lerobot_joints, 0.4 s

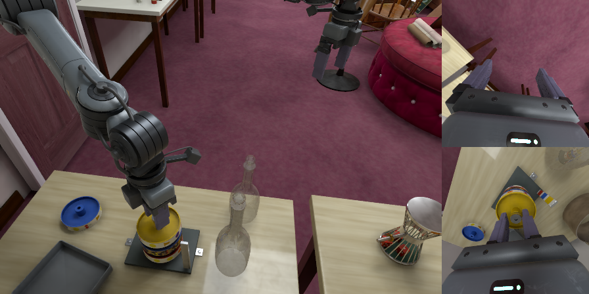R joints 13 1 -5 63 -10 -76 102, 489 -212 133, 0 0 -100, 100 3 0, 31. L joints 7 3 13 92 6 -100 -20, 460 362 274, 0 0 -100, 0 100 0, 94. Torso joints 582. Base. Camera 811 -326 627, -55 48 -68, 63 77 3
{"right_j1.pos": 13.5, "right_j2.pos": 1.0, "right_j3.pos": -5.2, "right_j4.pos": 62.7, "right_j5.pos": -9.6, "right_j6.pos": -75.9, "right_j7.pos": 102.5, "right_grip.pos": 33, "left_j1.pos": 7.1, "left_j2.pos": 2.8, "left_j3.pos": 13.2, "left_j4.pos": 92.5, "left_j5.pos": 6.4, "left_j6.pos": -100.1, "left_j7.pos": -19.8, "left_grip.pos": 100, "t1.pos": 582.2, "forward.pos": 0.0, "left.pos": 0.0, "turn_left.pos": 0.0}

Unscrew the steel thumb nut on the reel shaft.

{"right_j1.pos": 13.6, "right_j2.pos": -4.6, "right_j3.pos": -2.1, "right_j4.pos": 62.0, "right_j5.pos": 16.0, "right_j6.pos": -75.2, "right_j7.pos": 126.3, "right_grip.pos": 33, "left_j1.pos": 7.1, "left_j2.pos": 2.8, "left_j3.pos": 13.2, "left_j4.pos": 92.4, "left_j5.pos": 6.4, "left_j6.pos": -100.1, "left_j7.pos": -19.8, "left_grip.pos": 100, "t1.pos": 582.4, "forward.pos": 0.0, "left.pos": 0.1, "turn_left.pos": 0.0}
